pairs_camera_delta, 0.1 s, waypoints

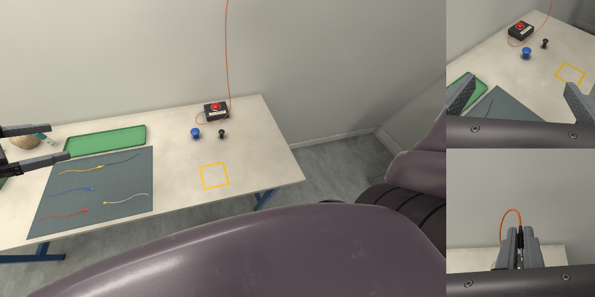R 71 -406 352, -22 -37 90, 96 -22 14, 7. L -402 -17 384, 58 -27 77, 74 57 -36, 110. Camera 638, 0 -54 -84

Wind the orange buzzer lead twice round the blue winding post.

R: position x=+0 y=-1 z=+1 rotation rx=+0.0 ry=-0.1 rz=+0.0 grip=-7 | L: position x=+0 y=+0 z=+0 rotation rx=+0.4 ry=+0.8 rz=+0.2
